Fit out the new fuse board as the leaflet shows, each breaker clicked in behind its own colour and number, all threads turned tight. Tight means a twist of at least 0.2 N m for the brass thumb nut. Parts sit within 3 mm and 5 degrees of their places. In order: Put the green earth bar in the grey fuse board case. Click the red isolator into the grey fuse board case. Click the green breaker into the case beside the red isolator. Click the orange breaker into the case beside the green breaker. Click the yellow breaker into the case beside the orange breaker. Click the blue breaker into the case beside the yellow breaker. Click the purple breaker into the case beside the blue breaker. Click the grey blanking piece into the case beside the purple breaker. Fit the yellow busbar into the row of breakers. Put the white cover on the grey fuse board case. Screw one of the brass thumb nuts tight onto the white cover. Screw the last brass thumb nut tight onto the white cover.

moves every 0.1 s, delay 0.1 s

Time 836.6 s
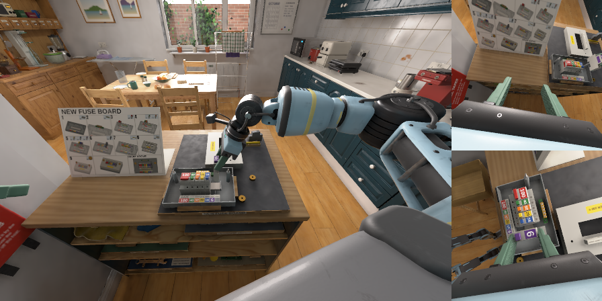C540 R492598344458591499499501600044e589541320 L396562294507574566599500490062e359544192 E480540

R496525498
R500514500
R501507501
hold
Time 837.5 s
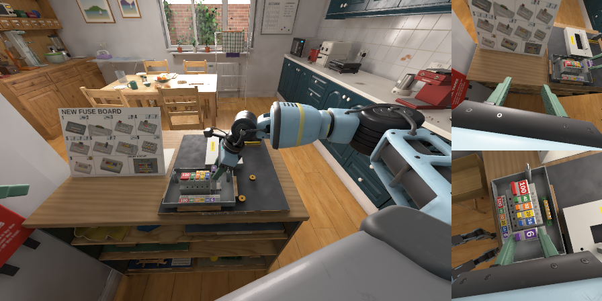C540 R490607343458591499498500600044e586547321 L396562294507574566599500490062e359544192 E480540

R497517502
R499516500
R501514500
R501513500
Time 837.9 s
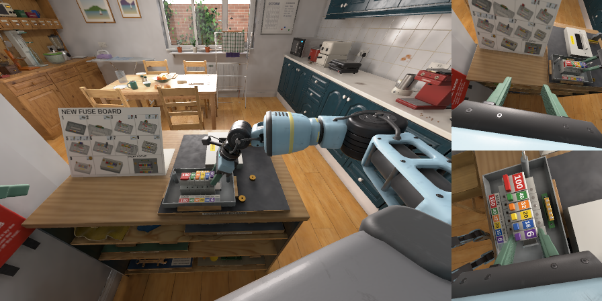C540 R488617344459591499499501600044e583551322 L396562294507574566599500490062e359544192 E480540

R501517500
R501518500500500499500
hold
hold
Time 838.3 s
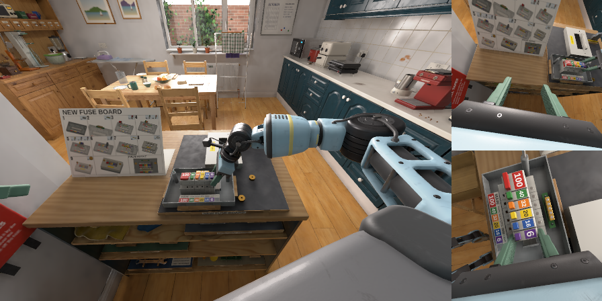C540 R488618345457590499499500600044e583553323 L396562294507574567599500490062e359545193 E480540

hold
hold
R500511500500500499500
R500506500500500500500
R500502500
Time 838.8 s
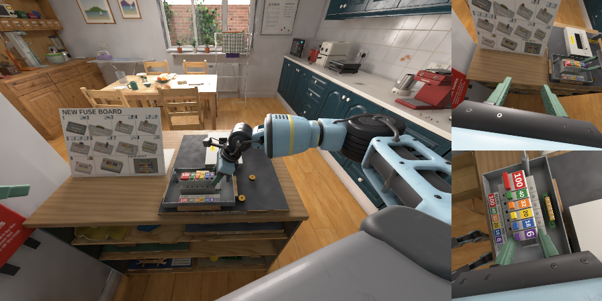C540 R488618345457590499499500600044e583553322 L396562294507574566599500490062e359545193 E480540

R500499500
hold
hold
hold
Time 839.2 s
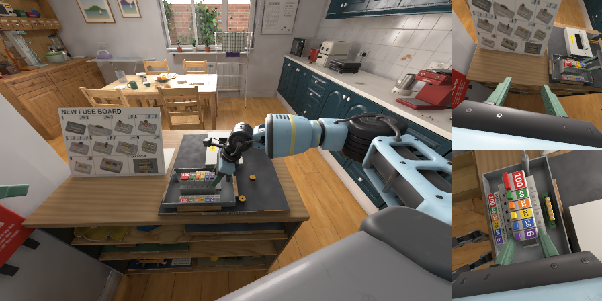C540 R488617344457590499499500600044e584552322 L396561294507574566599500490062e359544192 E480540

hold
R500499500500500500518
hold
hold
hold
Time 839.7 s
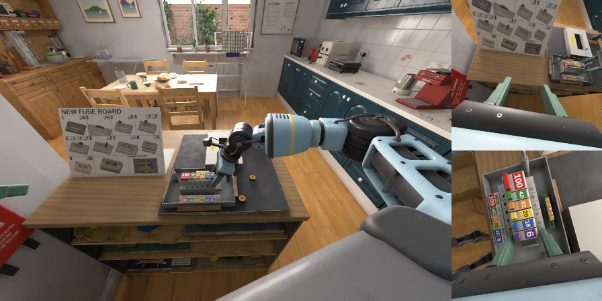C540 R488617344457590500499500600052e584552322 L396561294507574567599500490062e359544192 E480540

R500499499
R500488499e501491500
R501476502e503486499
R507470510500503501500e507486498
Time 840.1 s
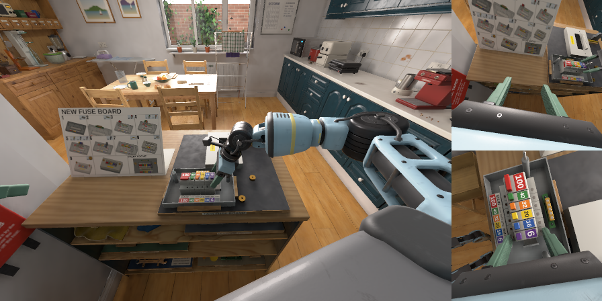C540 R488615344457590500499500600062e584551322 L396562294507574566599500490062e359544192 E480540

R514471520500507502500
R522482535500516504500
R528493547501525506500
R533500553501528507500
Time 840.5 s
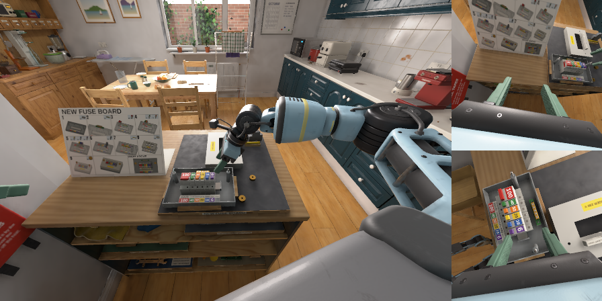C540 R494603353454589506512500599062e589546320 L396562294507574567599500490062e359544192 E480540

R535501556502528507500
R536500557503527506500e513501494
R537499557504527506500e509500496
R538499557505528506500e505501498
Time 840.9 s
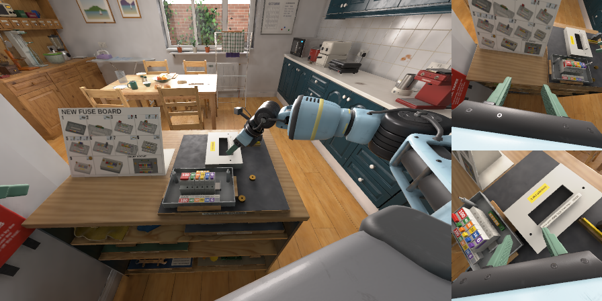C540 R509603377453584528552501586062e597548317 L396562294507574566599500490062e359544192 E480540

R538501556505527505500
R538499557506527504500
R537500556506527503500
R536500552506525503500
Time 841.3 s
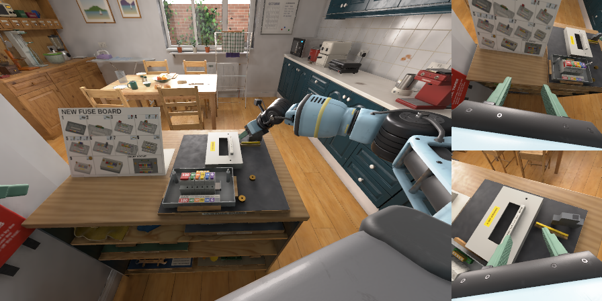C540 R527603402463577552582500557062e597549317 L396561294507574566599500490062e359544192 E480540

R532500546506523502500
R522504532504516501500
R512507518503509500500
R505506508501504500500
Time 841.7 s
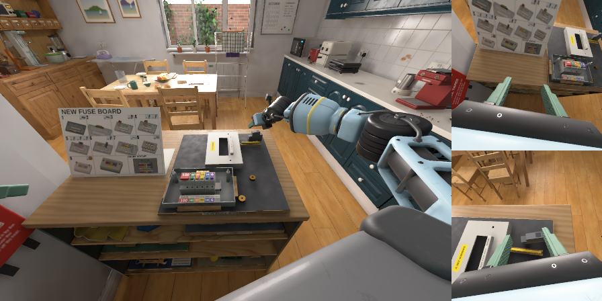C540 R540603421480572567596500528062e591551319 L396561294507574566599500490062e359544192 E480540

R501503503500502500500
hold
hold
hold
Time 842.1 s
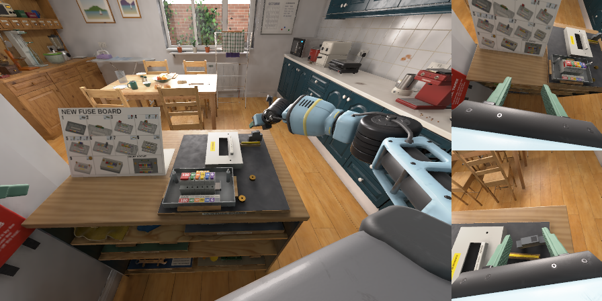C540 R542605423483571568597500523062e589552320 L396562294507574566599500490062e359544192 E480540

R501511500501501499500
R502521499501502499500
R501524499e496507501
R500520500
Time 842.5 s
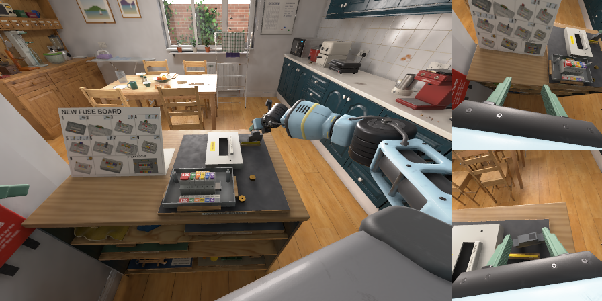C540 R542610423485571569598499522062e589554320 L396562294507574566599500490062e359544192 E480540

R500516500
R500514500
R500507500
R500502500
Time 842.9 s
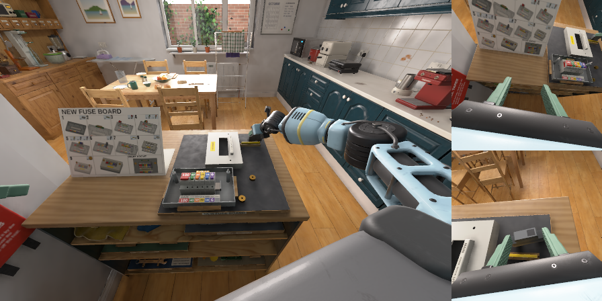C540 R542618423485571569598499522062e587557320 L396562294507574566599500490062e359544192 E480540

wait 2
R500501500499500499460
R500501500499500499460
R500501500500500500460
R500501500500500500460
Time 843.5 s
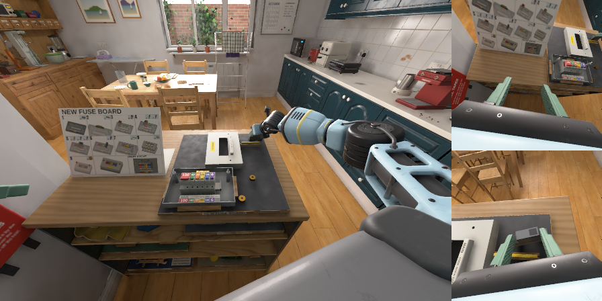C540 R542618423486571569598499522052e586557321 L396562294507574566599500490062e359544192 E480540

R500501500500500500490
R500501500500500500490
R500493500500500500490
R500480500
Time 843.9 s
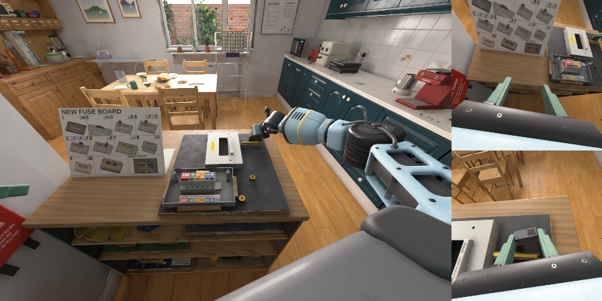C540 R543618423485571569598499522044e587557321 L396562294507574566599500490062e359544192 E480540

R500463501
R500451500
R494452491500496500500
R485463477500489500500
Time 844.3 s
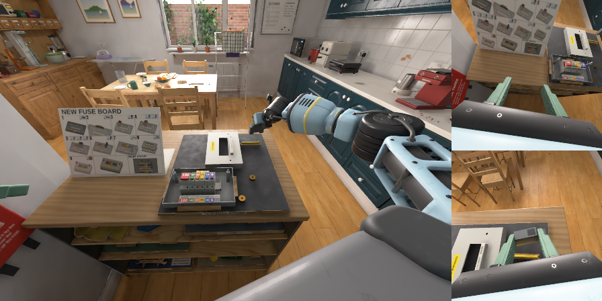C540 R542600423485571569597499522044e589551320 L396562294507574566599500490062e359544192 E480540

R476477462500481500500e527487488
R468490448500473500500e530494486
R463499440500469500500e527499486
R461502437500468501500e521502488
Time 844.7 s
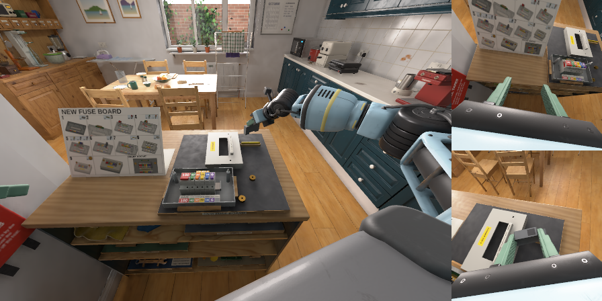C540 R532592408468571563588498547044e600545315 L396562294507574566599500490062e359544192 E480540

R460500436500468501500e516502490
R461503435499468500500e510504494
R462503435499468500500e505505497
R463502435499468501500e502505499
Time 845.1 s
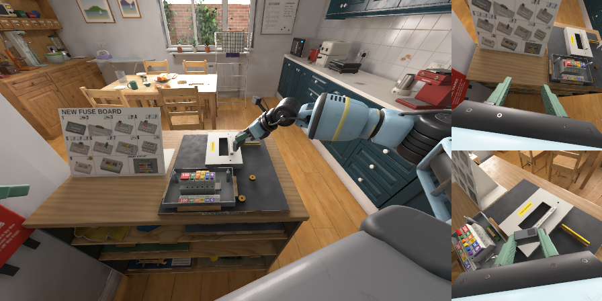C540 R513593376440571537552499585044e608546311 L396562294507574566599500490062e359544192 E480540

R465502436499468501500
R466502438499467500500
R472509450500473500500
R482524467500485500500
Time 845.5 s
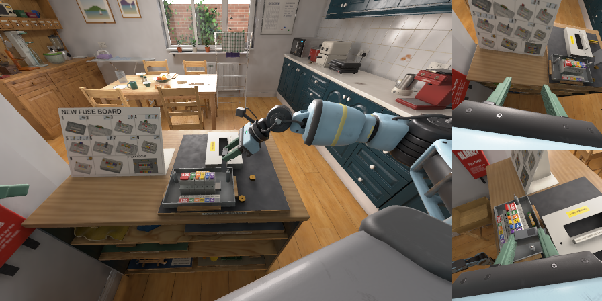C540 R498593349430571505507500600044e606549312 L396561294507574566599500490062e359544192 E480540

R491531483
R496527494500499501500
R499519499
R500510500
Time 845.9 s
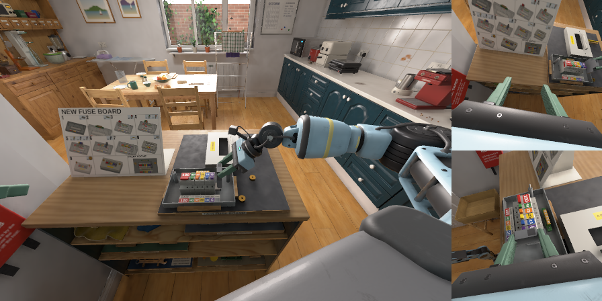C540 R495605343429571499498500600044e603554313 L396562294507574566599500490062e359544192 E480540

R500503501
hold
hold
hold
R496509502499500499500
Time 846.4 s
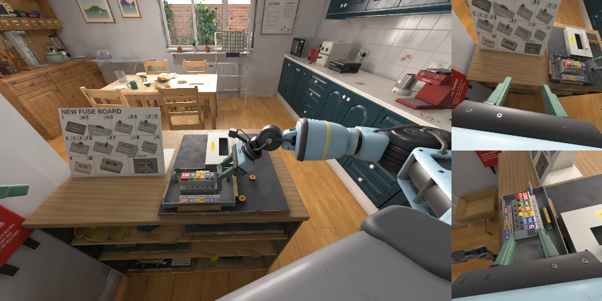C540 R495606343429570499498500600044e603555313 L396562294507574566599500490062e359544192 E480540

R492517503e488503506
R493519502
R497516502
R500516500
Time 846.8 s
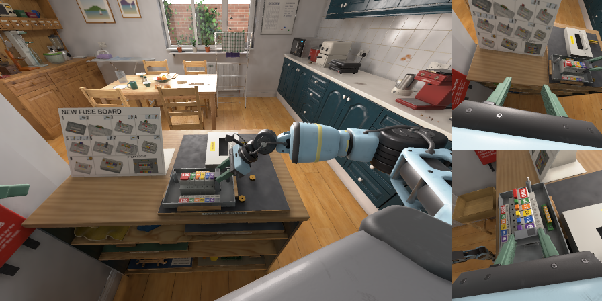C540 R492612344430571498498501600044e600557315 L396562294507574566599500490062e359544192 E480540

R500515500
R500514500
R501516500500501499500
R501517500
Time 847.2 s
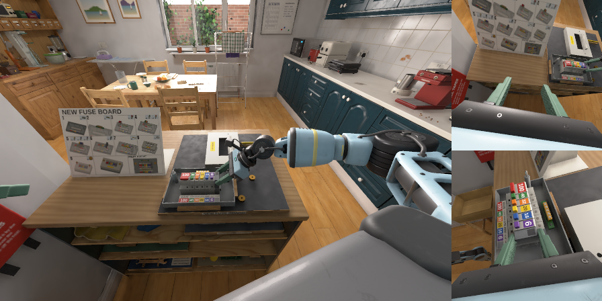C540 R492617344429571499498500600044e599560315 L396562294507574567599500490062e359544193 E480540

hold
hold
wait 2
R500511500500500499500
R500506500500500500500
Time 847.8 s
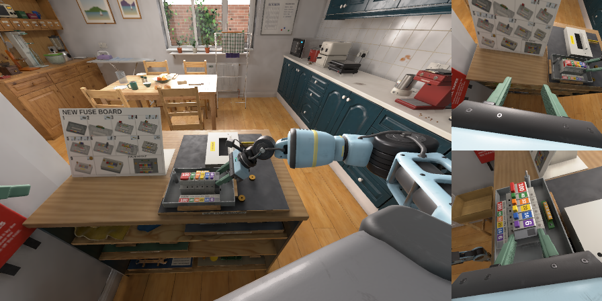C540 R492617345429570499499500600044e599560316 L396562294507574566599500490062e359545193 E480540

R500502500
R500500500
R500499500
hold
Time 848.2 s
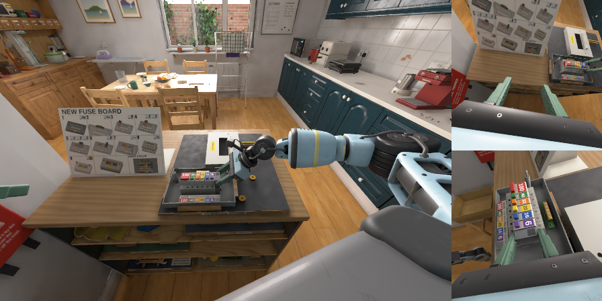C540 R492617344429570499499500600044e600560315 L396562294507574566599500490062e359544192 E480540

hold
R500499500500500501540
R500499500500500501540
R501500500500500501540
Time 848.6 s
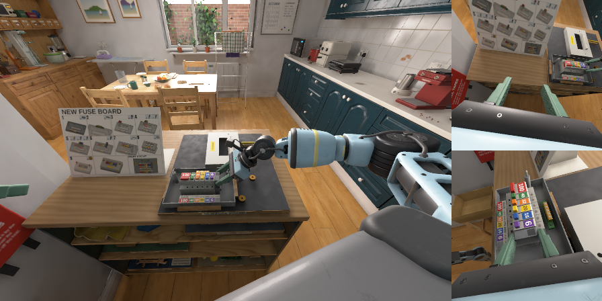C540 R492616344429570499499500600052e600560315 L396562294507574567599500490062e359544192 E480540

R501501499500500500540
R500500499500500500533
R499500500
hold
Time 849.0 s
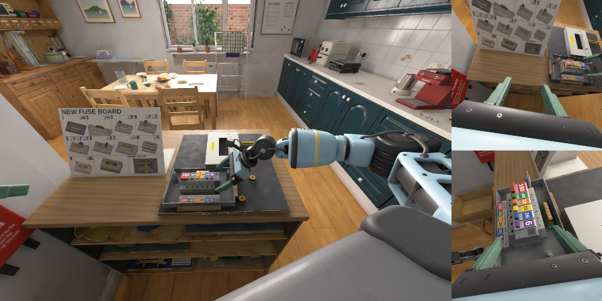C540 R492616344429570499499500600107e600560315 L396562294507574566599500490062e359544192 E480540

hold
R500499500
R500492500
R500483500
R500476499
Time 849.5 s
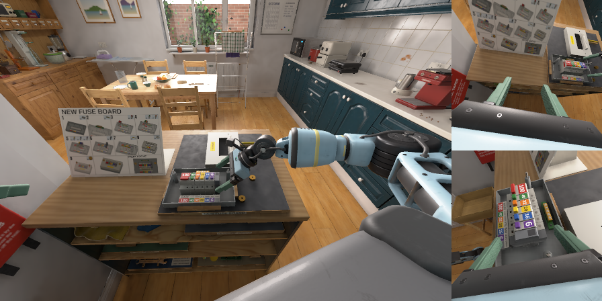C540 R492616344429570499499500600107e600559314 L396562294507574566599500490062e359544192 E480540

R500473499
R500477500
R500484501
R501493500
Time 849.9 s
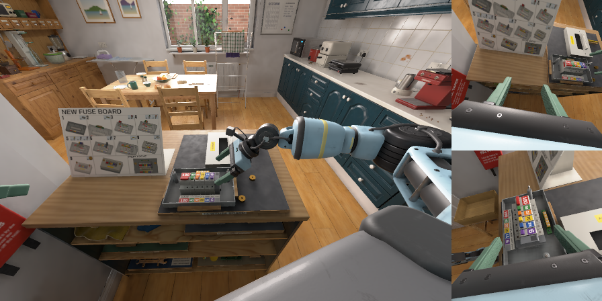C540 R492604344428570499499500600107e601555314 L396562294507574566599500490062e359544192 E480540

hold
R500500500
hold
B500500502
